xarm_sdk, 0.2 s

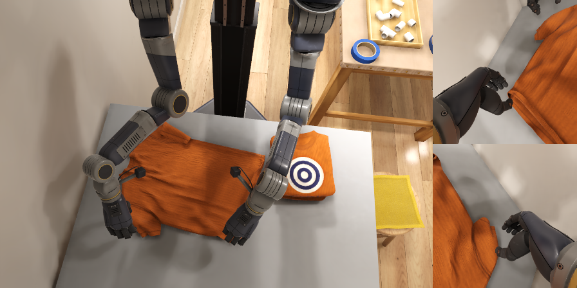R 607 -250 857, 0 0 -100, 92 39 0, 45, tips 15 17 124, 21 77 125, 4 77 125, -12 78 122, -27 80 109. L 582 85 868, 0 0 -100, -82 57 0, 33, tips 15 -27 123, 21 -73 125, 4 -75 125, -12 -78 122, -28 -80 109. Base. Camera 739 56 1890, -38 -6 -92, -13 99 -1
right.set_servo_cartesian([607.1, -250.3, 856.7, -179.9, 0.1, 113.0])
right.set_gripper_position(402)
right.move_thumb(14.9, 16.7, 124.4)
right.move_index(21.1, 77.2, 125.4)
right.move_middle(4.2, 77.1, 125.4)
right.move_ring(-12.5, 77.9, 121.8)
right.move_little(-27.4, 79.8, 109.4)
left.set_servo_cartesian([582.0, 84.9, 867.5, 180.0, 0.2, -124.4])
left.set_gripper_position(290)
left.move_thumb(15.5, -26.5, 123.2)
left.move_index(20.8, -73.1, 124.9)
left.move_middle(4.3, -75.3, 124.7)
left.move_ring(-12.3, -77.9, 122.0)
left.move_little(-27.7, -79.9, 109.3)
base.move(0.0, 0.0, 0.0)

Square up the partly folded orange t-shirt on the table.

right.set_servo_cartesian([610.8, -248.0, 847.8, -179.9, 0.1, 120.5])
right.move_thumb(15.0, 16.5, 124.4)
right.move_index(21.0, 77.5, 125.5)
right.move_middle(4.2, 76.6, 125.5)
right.move_ring(-12.5, 78.2, 121.7)
right.move_little(-27.4, 79.6, 109.4)
left.set_servo_cartesian([589.0, 80.7, 858.7, 180.3, 0.5, -128.4])
left.set_gripper_position(401)
left.move_thumb(15.1, -16.6, 124.1)
left.move_index(20.8, -77.0, 125.1)
left.move_middle(4.3, -77.3, 124.7)
left.move_ring(-12.3, -78.5, 122.0)
left.move_little(-27.6, -80.2, 109.3)
base.move(-0.1, -0.1, 0.0)
